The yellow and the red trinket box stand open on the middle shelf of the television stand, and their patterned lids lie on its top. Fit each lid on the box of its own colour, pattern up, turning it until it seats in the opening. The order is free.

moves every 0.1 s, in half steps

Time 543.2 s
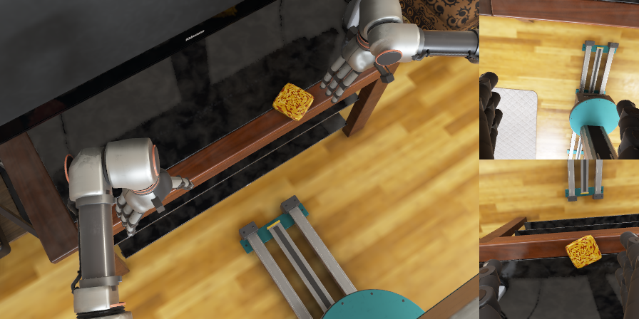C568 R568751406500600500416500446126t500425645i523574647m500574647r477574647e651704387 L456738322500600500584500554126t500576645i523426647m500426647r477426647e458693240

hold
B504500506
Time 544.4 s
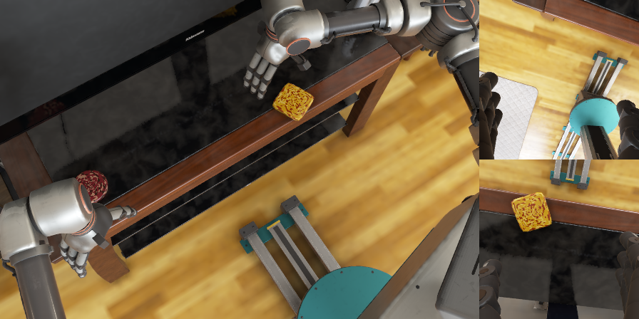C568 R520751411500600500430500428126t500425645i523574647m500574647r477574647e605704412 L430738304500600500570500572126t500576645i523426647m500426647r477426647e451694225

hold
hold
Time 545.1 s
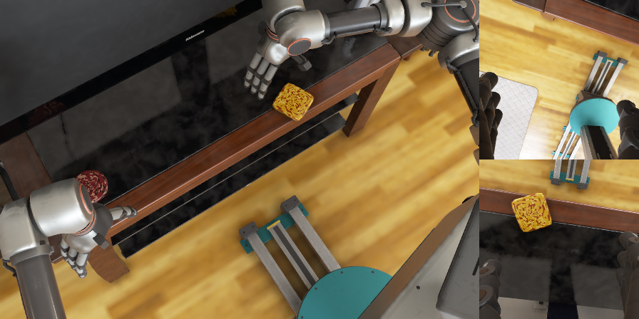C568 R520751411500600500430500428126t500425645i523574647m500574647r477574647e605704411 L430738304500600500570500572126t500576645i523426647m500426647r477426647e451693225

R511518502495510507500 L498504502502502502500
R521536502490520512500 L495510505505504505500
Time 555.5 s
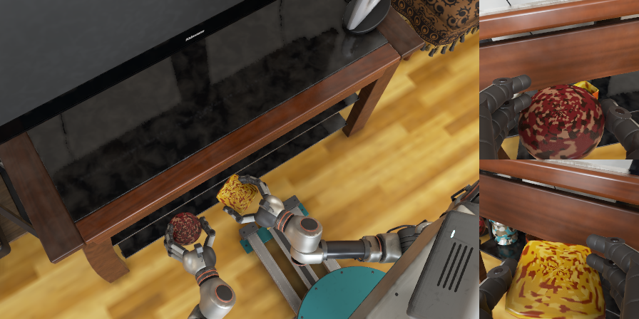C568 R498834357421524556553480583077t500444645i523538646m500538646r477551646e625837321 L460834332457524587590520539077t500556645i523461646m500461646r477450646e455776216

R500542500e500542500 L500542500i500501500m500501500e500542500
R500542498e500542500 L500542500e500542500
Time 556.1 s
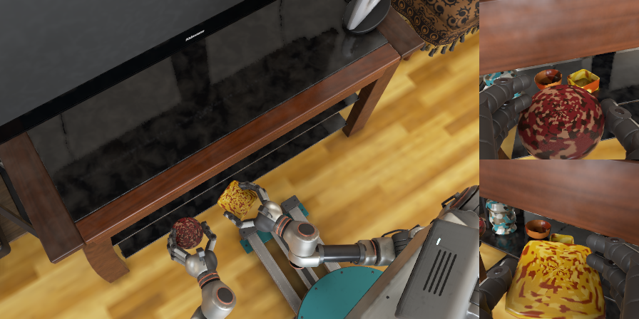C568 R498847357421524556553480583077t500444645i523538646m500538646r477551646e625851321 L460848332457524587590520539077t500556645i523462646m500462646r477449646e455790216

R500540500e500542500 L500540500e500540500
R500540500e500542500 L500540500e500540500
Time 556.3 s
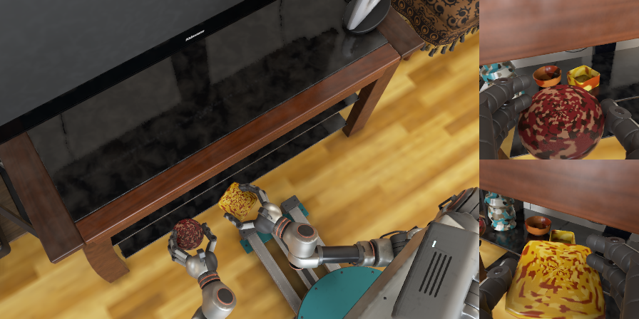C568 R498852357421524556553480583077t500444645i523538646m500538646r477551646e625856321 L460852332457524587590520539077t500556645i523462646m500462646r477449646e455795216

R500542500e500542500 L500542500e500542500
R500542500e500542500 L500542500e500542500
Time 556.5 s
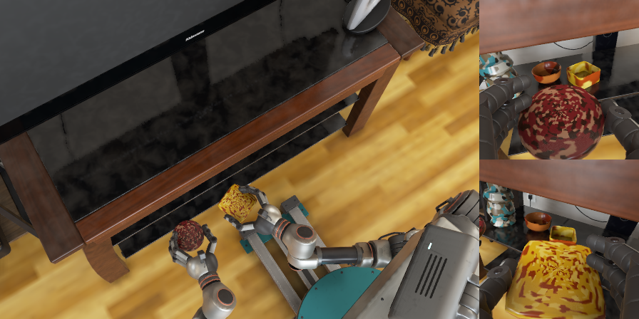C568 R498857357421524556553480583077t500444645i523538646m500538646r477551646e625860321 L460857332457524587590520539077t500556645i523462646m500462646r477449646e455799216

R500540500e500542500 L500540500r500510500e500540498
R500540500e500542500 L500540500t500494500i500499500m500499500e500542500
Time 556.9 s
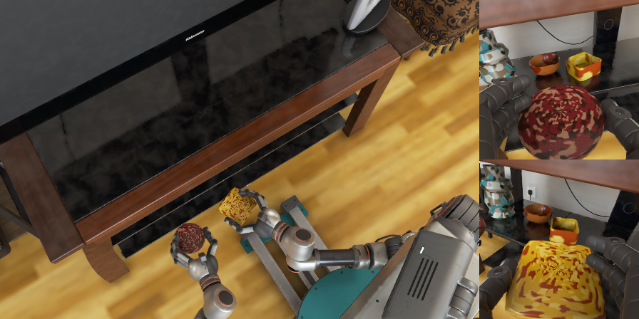C568 R498866357421524556553480583077t500444645i523538646m500538646r477551646e625869321 L460866332457524587590520539077t500556644i523461646m500461646r477449646e455808216

R500542500e500542500 L500542498e500542500
R500540500e500542500 L500542498e500542500
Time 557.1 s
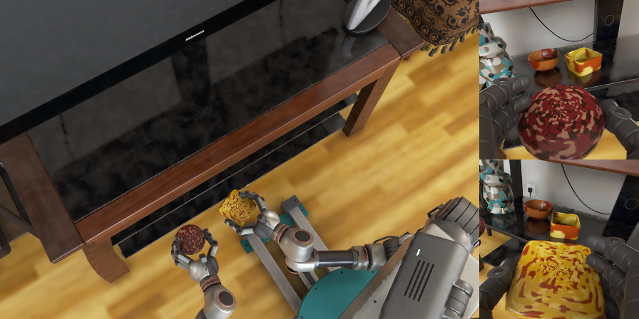C568 R498870357421524556553480583077t500444645i523538646m500538646r477551646e625874321 L460871331457524587590520539077t500556644i523461646m500461646r477449646e455813216

R500538500e500542500 L500538500e500540500
R500534500e498542500 L500532500e500538498
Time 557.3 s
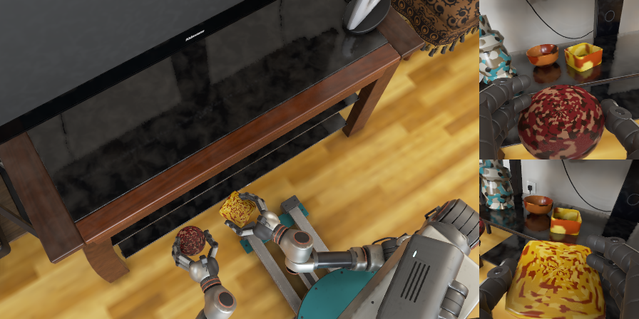C568 R498874357421524556553480583077t500444645i523538646m500538646r477551646e625878321 L460875331457524587590520539077t500556644i523461646m500461646r477449646e454817216

R500526500e498538500 L500526500e499532496
R500518500e498526500 L500518500e500522498
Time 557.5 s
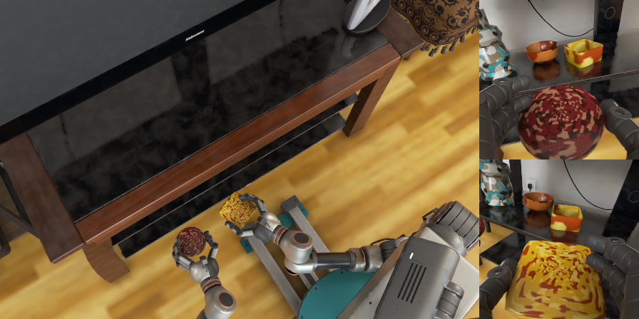C568 R498877357421524556553480583077t500444645i523538646m500538646r477551646e625883321 L460877331457525587590520539077t500556644i523461646m500461646r477449646e454821215

R500510500e500510500 L500510500
Re500502500
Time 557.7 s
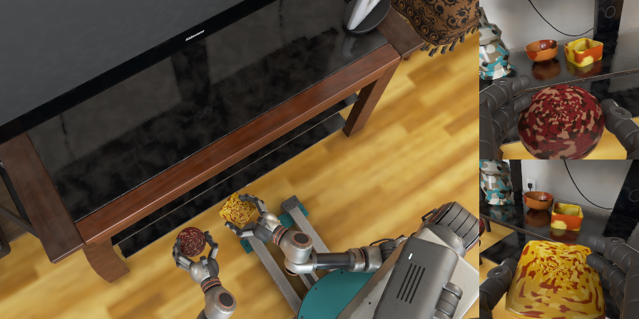C568 R498877357421524556553480583077t500444645i523538646m500538646r477551646e624884321 L460878331457524587590520539077t500556644i523461646m500461646r477449646e454822215

hold
L500500500
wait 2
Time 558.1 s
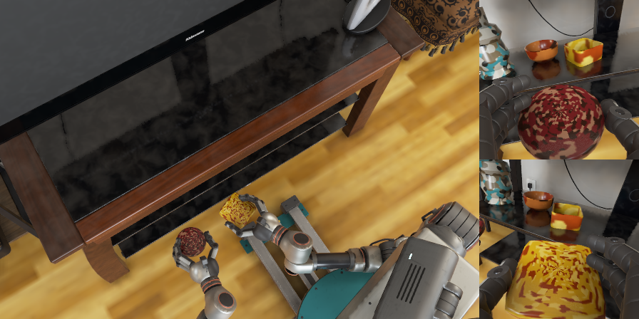C568 R498877357421524556553480583077t500444645i523538646m500538646r477551646e624884321 L460878331457524587590520539077t500556644i523461646m500461646r477449646e454822215

R486502513
R470502528502500502500
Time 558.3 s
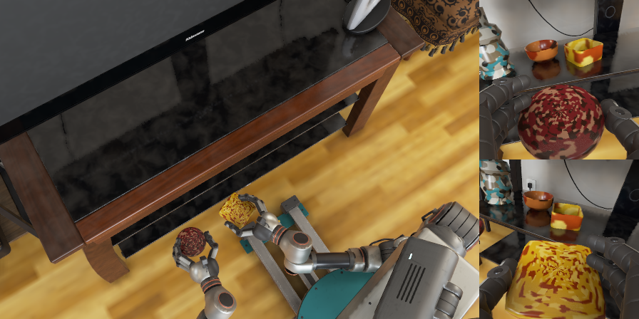C568 R497878358421524556553480583077t500444645i523538646m500538646r477551646e623884322 L460878331457524587590520539077t500556644i523461646m500461646r477449646e454822215

R453502543
R443502555502500502500e446490540
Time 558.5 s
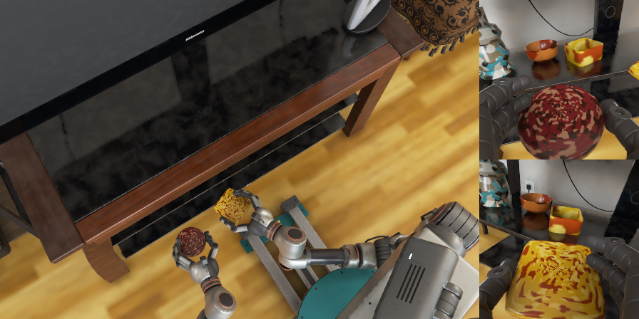C568 R492878363421523556553480582077t500444645i523538646m500538646r477551646e619884324 L460878331457524587590520539077t500556644i523461646m500461646r477449646e454822215

R437500560e441486545
R441500557500500502500e444484538
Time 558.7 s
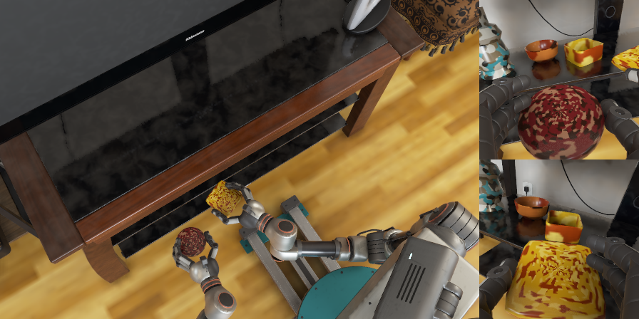C568 R485878369421522557553480582077t500444645i523538646m500538646r477551646e612882329 L460878331457524587590520539077t500556644i523461646m500461646r477449646e454822215

R453500545500500502500e456486528
R467502530e469490520
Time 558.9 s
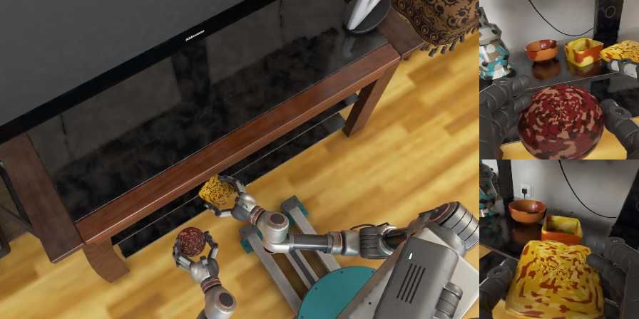C568 R479878375421521557553480582077t500444645i523538646m500538646r477551646e607880332 L460878331457524587590520539077t500556644i523461646m500461646r477449646e454822215

R482502515
hold
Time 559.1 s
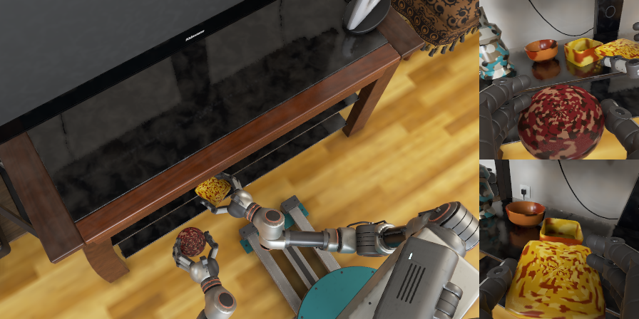C568 R477878377421521557553480582077t500444645i523538646m500538646r477551646e605880333 L460878331457525587590520539077t500556644i523461646m500461646r477449646e454822215

hold
hold
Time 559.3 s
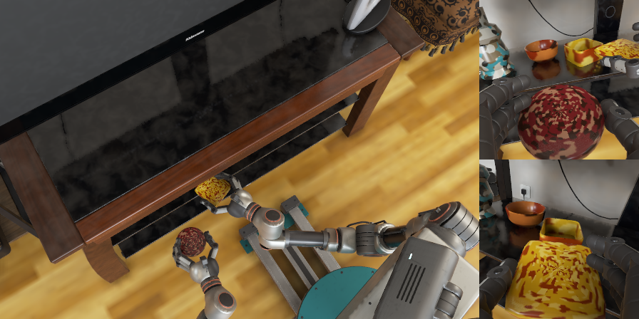C568 R477878377421521557553480582077t500444645i523538646m500538646r477551646e605880333 L460878331457524587590520539077t500556644i523461646m500461646r477449646e454822215

R486500515500498502500
R469502532
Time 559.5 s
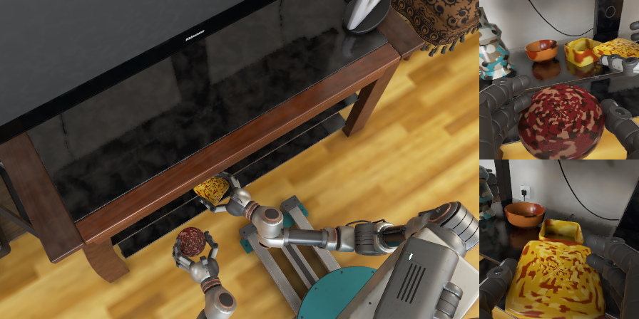C568 R475878379420521556553480583077t500444645i523538646m500538646r477551646e604879334 L460878331457524587590520539077t500556644i523461646m500461646r477449646e454822215

R455502542500498500500
R443502546e447474536
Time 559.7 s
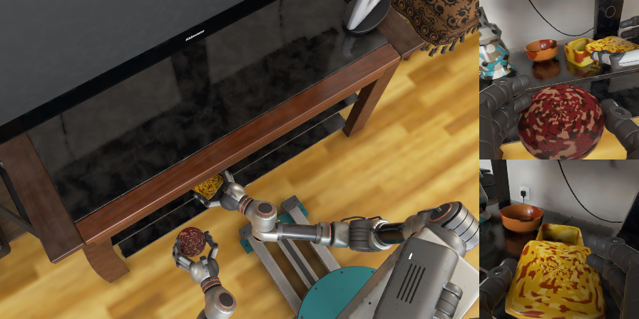C568 R469878384420521556552480583077t500444645i523538646m500538646r477551646e599877337 L460878331457524587590520539077t500556644i523461646m500461646r477449646e454822215

R438500549
R435500548500500498500
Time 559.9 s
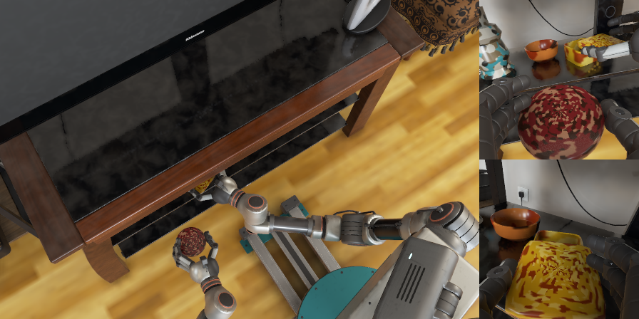C568 R462878389420521556552480583077t500444645i523538646m500538646r477551646e593874341 L460878331457525587590520539077t500556644i523461646m500461646r477449646e454822215

R435500544
R437500544
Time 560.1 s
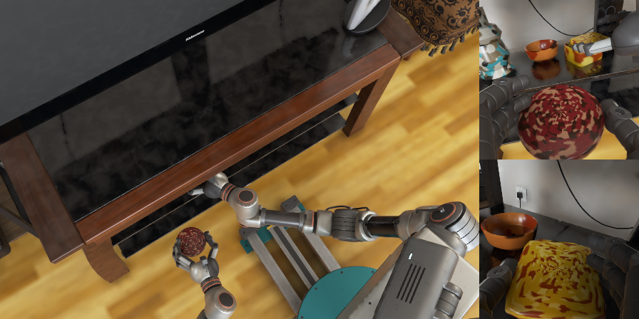C568 R455879394420521556552480583077t500444645i523538646m500538646r477551646e585869343 L460878331457525587590520539077t500556644i523461646m500461646r477449646e454822215

R448502538498498498500
R460504527497498496500
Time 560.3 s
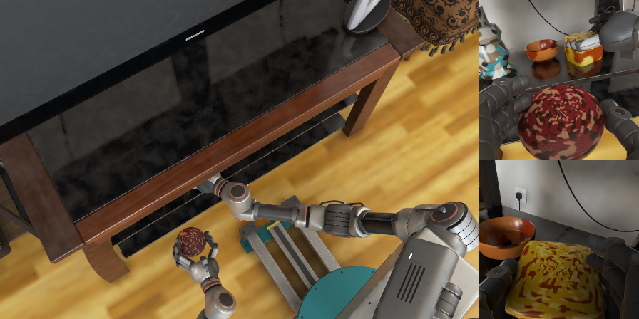C568 R450879398420522555552480583076t500444645i523538646m500538646r477551646e579864346 L460878331457525587590520539077t500556644i523461646m500461646r477449646e454822215

R478506516497500494500
R491508506497500494500
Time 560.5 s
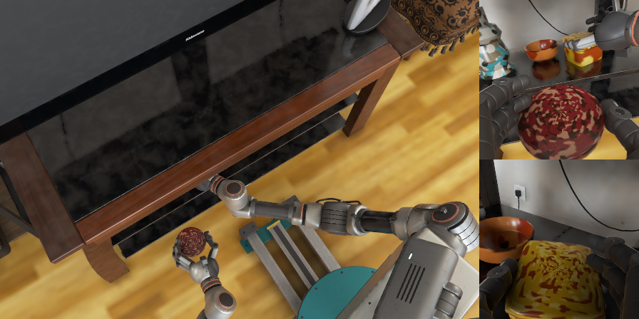C568 R448880399420524555551480583076t500444645i523538646m500538646r477551646e576862347 L460878331457524587590520539077t500556644i523461646m500461646r477449646e454822215

R496508501497500494500
R498508500497500494500
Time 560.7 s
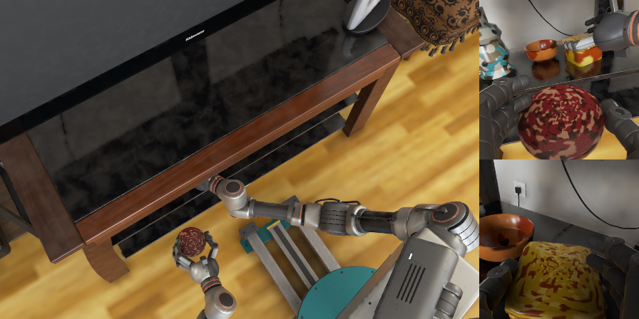C568 R448880399421526555551480584076t500444645i523538646m500538646r477551646e575861346 L460878331457524587590520539077t500556644i523461646m500461646r477449646e454822215

R500506500497500496500
hold
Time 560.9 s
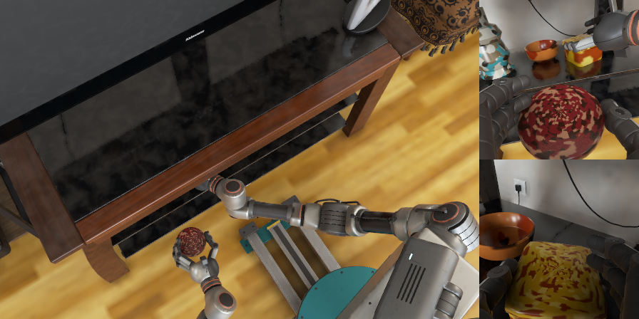C568 R448881399421528554551480584076t500444645i523538646m500538646r477551646e574861346 L460878331457524587590520539077t500556644i523461646m500461646r477449646e454822215

hold
R500502500t500505500r500492500
R500500500t500502500r500497500
Rt500499500i500501500m500501500r500501500
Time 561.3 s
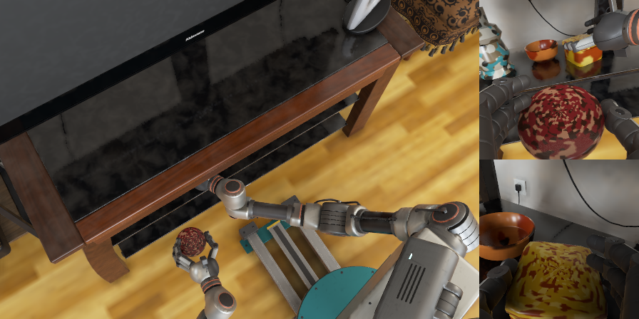C568 R448881399421528554551480584077t500444644i523538646m500538646r477552646e574861346 L460878331457524587590520539077t500556644i523461646m500461646r477449646e454822215

Rt500498500i500502500m500502500r500501500
Rt500498500i500503500m500503500r500501500
Rt500497500i500503500m500503500r500502500
Rt500495500i500508500m500508500r500505500
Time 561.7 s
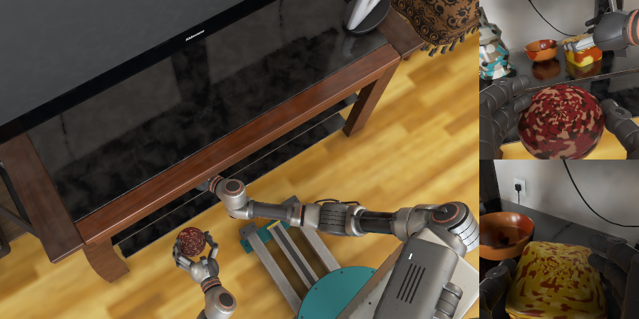C568 R448881399421528554551480584081t500442645i523541646m500541646r477554646e574861346 L460878331457524587590520539077t500556644i523461646m500461646r477449646e454822215

R504500499t500492500i500518500m500518500r500510500
R516500489t500493500i500519500m500519500r500510500
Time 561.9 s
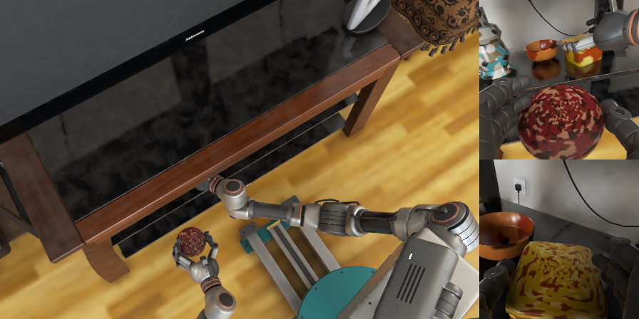C568 R448881399421528554551480584092t500439645i523548647m500548647r477558646e574861346 L460878331457524587590520539077t500556644i523461646m500461646r477449646e454822215

R533502478t500497500r500506500e537530491
R551502465t500501500r500501500e556544484
